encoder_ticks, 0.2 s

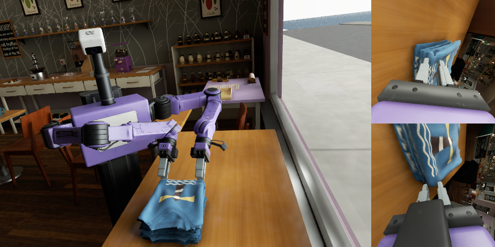R joints 102 -23 76 88 -32 -161 130, 367 97 899, 57 -53 -63, 46 -43 78, 24. L joints 81 90 89 135 -91 -37 -76, 470 211 900, 57 -53 -63, 46 -43 78, 24. Torso joints 666. Base. Camera 1216 -183 1444, -84 41 -35, 47 88 -11
3204,1784,2914,3051,1687,216,3531,24,2966,3074,3064,3584,1017,1624,1181,24,666,0,0,2048

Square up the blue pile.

3205,1784,2915,3050,1688,217,3529,24,2971,3080,3068,3588,1031,1608,1180,24,666,0,0,2048
